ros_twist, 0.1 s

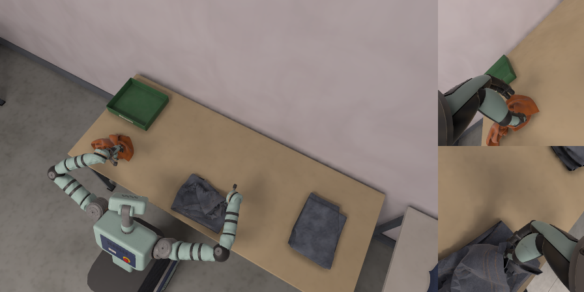R 537 -387 920, 1 68 -74, -1 -74 -68, 0, tips 11 33 104, 18 43 105, 3 46 104. L 462 313 1021, 0 -1 -100, -99 -16 0, 43, tips 13 -12 105, 18 -67 105, 3 -68 105. Base. Camera 47 -561 2741, 40 19 -90, 47 -88 2

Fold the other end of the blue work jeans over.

right_twist: {linear: {x: -0.009, y: -0.041, z: -0.116}, angular: {x: 0.29, y: 0.00, z: 0.01}}
right_gripper: {position: 0.000}
right_thumb: {thumb_x: 0.000, thumb_y: 0.000, thumb_z: 0.000}
right_index: {index_x: 0.000, index_y: 0.000, index_z: 0.000}
right_middle: {middle_x: 0.003, middle_y: -0.009, middle_z: 0.007}
left_twist: {linear: {x: 0.000, y: 0.000, z: 0.000}, angular: {x: 0.00, y: 0.00, z: 0.00}}
left_gripper: {position: 0.044}
left_thumb: {thumb_x: 0.000, thumb_y: 0.000, thumb_z: 0.000}
left_index: {index_x: 0.000, index_y: 0.000, index_z: 0.000}
left_middle: {middle_x: 0.000, middle_y: 0.000, middle_z: 0.000}
cmd_vel: {linear: {x: 0.000, y: 0.000}, angular: {z: 0.00}}
